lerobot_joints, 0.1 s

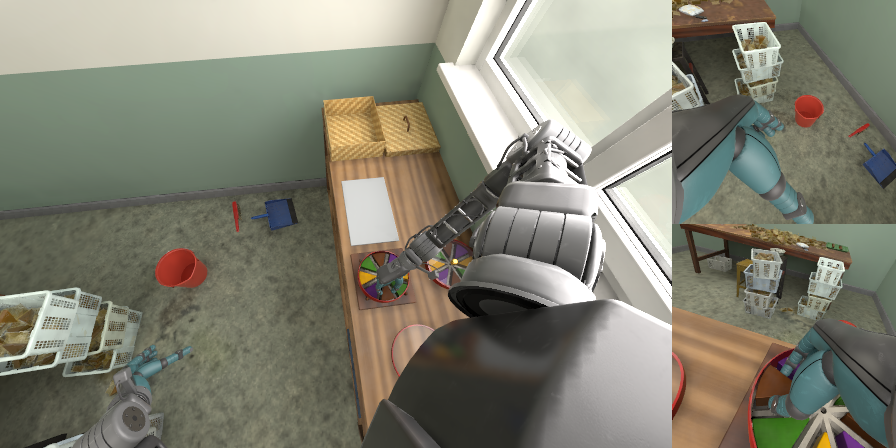R joints -31 75 -48 110 11 9 42, 112 -268 59, -24 31 -92, 78 62 0, 16, tips 15 26 124, 15 69 125, 7 44 66, -11 42 59. L joints 4 18 -10 107 20 -72 63, 537 195 230, 9 -58 -81, -81 -52 29, 96, tips 15 12 123, 21 -106 124, 4 -106 125, -13 -107 122. Torso joints 547. Base. Camera 192 -52 910, 22 -37 -90, -86 -52 0
{"right_j1.pos": -31.1, "right_j2.pos": 75.0, "right_j3.pos": -47.6, "right_j4.pos": 109.6, "right_j5.pos": 10.6, "right_j6.pos": 9.2, "right_j7.pos": 42.2, "right_grip.pos": 17, "right_thumb_x.pos": 14.7, "right_thumb_y.pos": 25.6, "right_thumb_z.pos": 124.5, "right_index_x.pos": 14.6, "right_index_y.pos": 69.4, "right_index_z.pos": 125.2, "right_middle_x.pos": 6.7, "right_middle_y.pos": 44.2, "right_middle_z.pos": 66.2, "right_ring_x.pos": -10.6, "right_ring_y.pos": 41.8, "right_ring_z.pos": 59.1, "left_j1.pos": 4.0, "left_j2.pos": 18.3, "left_j3.pos": -10.0, "left_j4.pos": 107.3, "left_j5.pos": 19.8, "left_j6.pos": -71.9, "left_j7.pos": 63.2, "left_grip.pos": 100, "left_thumb_x.pos": 15.0, "left_thumb_y.pos": 12.0, "left_thumb_z.pos": 123.1, "left_index_x.pos": 21.1, "left_index_y.pos": -105.6, "left_index_z.pos": 124.2, "left_middle_x.pos": 4.0, "left_middle_y.pos": -106.2, "left_middle_z.pos": 125.3, "left_ring_x.pos": -12.6, "left_ring_y.pos": -106.9, "left_ring_z.pos": 121.5, "t1.pos": 547.2, "forward.pos": 0.0, "left.pos": 0.0, "turn_left.pos": 0.0}

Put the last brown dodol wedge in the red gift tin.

{"right_j1.pos": -28.8, "right_j2.pos": 74.0, "right_j3.pos": -49.7, "right_j4.pos": 108.0, "right_j5.pos": 9.5, "right_j6.pos": 9.6, "right_j7.pos": 43.0, "right_grip.pos": 1, "right_thumb_x.pos": 15.1, "right_thumb_y.pos": 31.0, "right_thumb_z.pos": 123.5, "right_index_x.pos": 15.3, "right_index_y.pos": 63.8, "right_index_z.pos": 124.3, "right_middle_x.pos": 6.7, "right_middle_y.pos": 44.2, "right_middle_z.pos": 66.2, "right_ring_x.pos": -10.6, "right_ring_y.pos": 41.8, "right_ring_z.pos": 59.0, "left_j1.pos": 4.0, "left_j2.pos": 18.3, "left_j3.pos": -10.1, "left_j4.pos": 107.3, "left_j5.pos": 19.8, "left_j6.pos": -71.9, "left_j7.pos": 63.2, "left_grip.pos": 100, "left_thumb_x.pos": 15.0, "left_thumb_y.pos": 12.0, "left_thumb_z.pos": 123.1, "left_index_x.pos": 21.1, "left_index_y.pos": -105.6, "left_index_z.pos": 124.2, "left_middle_x.pos": 4.0, "left_middle_y.pos": -106.2, "left_middle_z.pos": 125.3, "left_ring_x.pos": -12.6, "left_ring_y.pos": -106.9, "left_ring_z.pos": 121.5, "t1.pos": 547.2, "forward.pos": 0.0, "left.pos": 0.0, "turn_left.pos": 0.0}
